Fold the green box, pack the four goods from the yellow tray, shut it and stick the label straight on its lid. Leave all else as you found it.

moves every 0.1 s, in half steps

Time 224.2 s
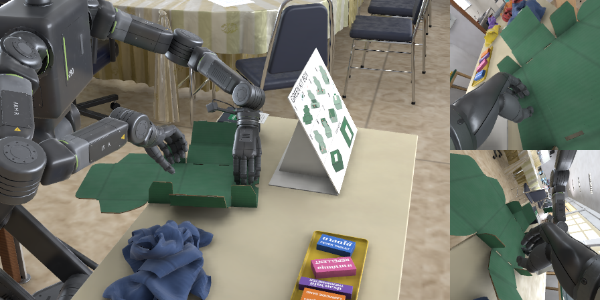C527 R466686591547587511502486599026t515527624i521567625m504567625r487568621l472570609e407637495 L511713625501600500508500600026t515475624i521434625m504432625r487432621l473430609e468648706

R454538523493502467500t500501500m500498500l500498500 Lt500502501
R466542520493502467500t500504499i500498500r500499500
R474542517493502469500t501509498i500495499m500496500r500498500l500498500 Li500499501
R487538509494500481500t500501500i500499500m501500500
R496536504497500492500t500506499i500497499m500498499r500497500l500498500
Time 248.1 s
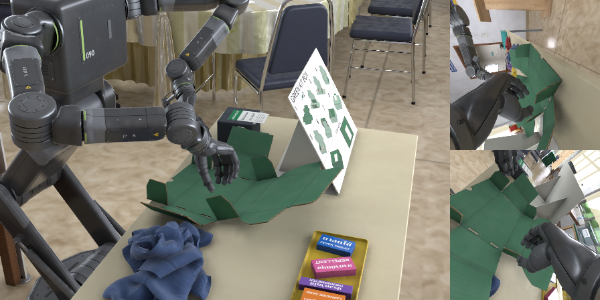C527 R495689574517598491548500588025t515527624i521567625m504567625r488567622l472569609e402634543 L484694647569562462548500588025t515473624i521433625m504433625r488432621l472430610e506615731

Le490536543
L498500502e482556560
Le478558561
Le476556557
Le473554551
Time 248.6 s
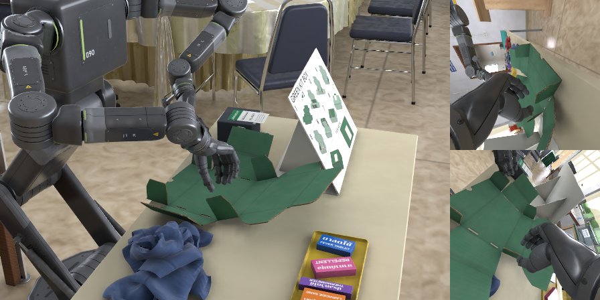C527 R495689574517598491548500588025t515527624i521567625m504567625r488567622l472569609e402634543 L484695647569562462548500588025t515473624i521433625m504433625r488432621l472430610e501627744

Le471554547
Le468554541
L498498502e468550537
Le467546533
Le467546529
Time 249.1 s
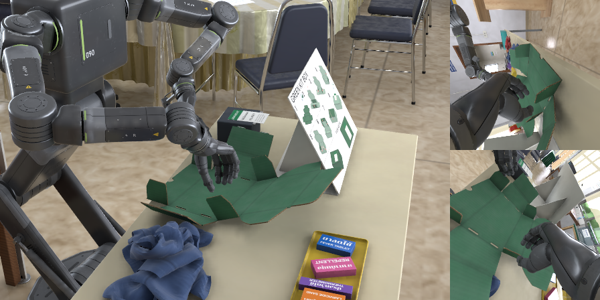C527 R495689574517598491548500588025t515527624i521567625m504567625r488567622l472569609e402634543 L484694647569562462548500588025t515473624i521433625m504433625r488432621l472430610e493640754

Le464548526
Le464546524
Le462544520
Le462544518
Le459544516
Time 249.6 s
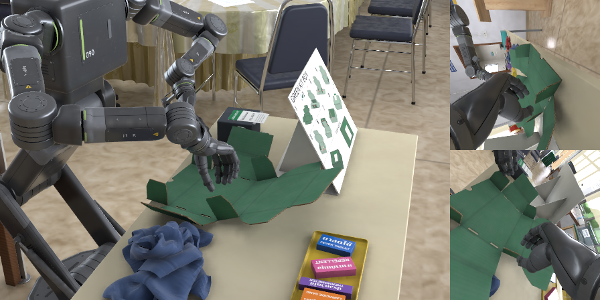C527 R495689574517598491548500588025t515527624i521567625m504567625r488567622l472569609e402634543 L484694647569562462548500588025t515473624i521433625m504433625r488432621l472430610e484652760

Le459544512
R500498500 Le469532509
hold
hold
hold
